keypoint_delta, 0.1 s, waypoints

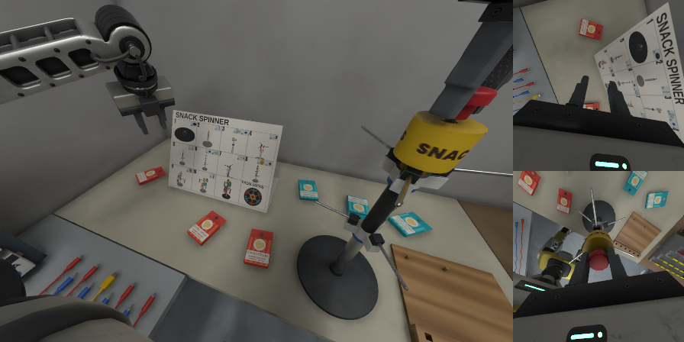R 210 59 180, -1 100 -1, 93 1 36, 32. L -271 200 421, -27 91 32, 77 0 64, 36. Base. Head 20 40. Camera 504, 0 64 77, 100 0 0

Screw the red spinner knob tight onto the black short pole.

R500500499507500525494500477 L499500500501500500501500500 B499500500 E497500
